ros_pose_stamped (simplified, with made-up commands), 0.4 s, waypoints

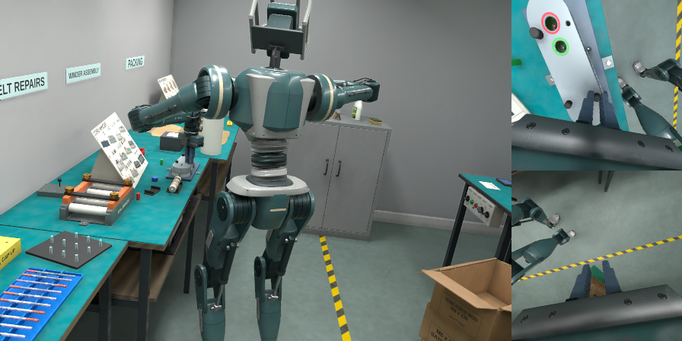R 338 -299 245, 0 0 -100, 87 -50 0, 22. L 427 155 69, 0 0 -100, -84 -55 0, 12. Base. Camera -1367 730 644, 85 -43 -30, -42 -90 12
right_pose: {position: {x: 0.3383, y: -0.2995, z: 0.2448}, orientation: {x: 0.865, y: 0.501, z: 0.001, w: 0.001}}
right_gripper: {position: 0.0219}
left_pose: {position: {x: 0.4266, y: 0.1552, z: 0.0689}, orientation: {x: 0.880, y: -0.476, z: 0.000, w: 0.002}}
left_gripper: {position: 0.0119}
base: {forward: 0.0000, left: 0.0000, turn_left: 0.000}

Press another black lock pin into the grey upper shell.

right_pose: {position: {x: 0.3394, y: -0.2990, z: 0.2446}, orientation: {x: 0.865, y: 0.501, z: 0.000, w: 0.001}}
left_pose: {position: {x: 0.4268, y: 0.1562, z: 0.0562}, orientation: {x: 0.880, y: -0.476, z: -0.001, w: 0.001}}
left_gripper: {position: 0.0021}
base: {forward: 0.0001, left: -0.0001, turn_left: 0.000}
